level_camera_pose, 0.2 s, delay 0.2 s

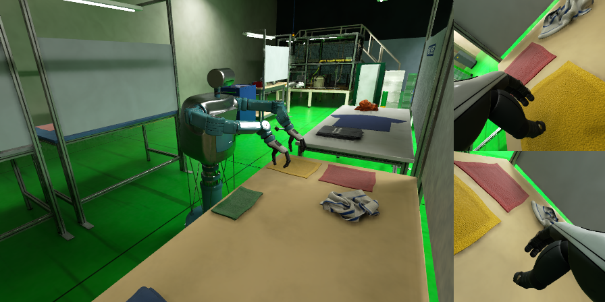R 277 532 1237, 0 100 0, 83 0 -56, 43, tips 15 18 124, 21 76 125, 4 76 125. L 417 532 1443, 0 100 0, -83 0 56, 43, tips 15 -18 124, 21 -76 125, 4 -76 125. Base. Camera 1435, -1 34 94, 100 3 0
R569633559500600500583500444043t500500500i500500500m500500500 L604633611500600500417500556043t500500500i500500500m500500500 B500500500

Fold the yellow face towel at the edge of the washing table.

B499588496
